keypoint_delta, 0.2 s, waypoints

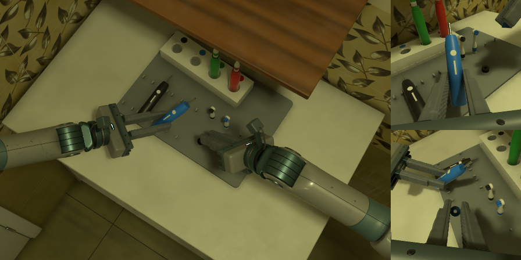R 32 1156 402, -57 66 49, 81 36 47, 18. L -87 1217 470, 84 42 35, 40 -2 -92, 26. Base. Camera 2109, 0 94 34, 100 0 0

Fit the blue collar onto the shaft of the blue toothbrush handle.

R495490511495487504464477489 L477515505509467501535464455
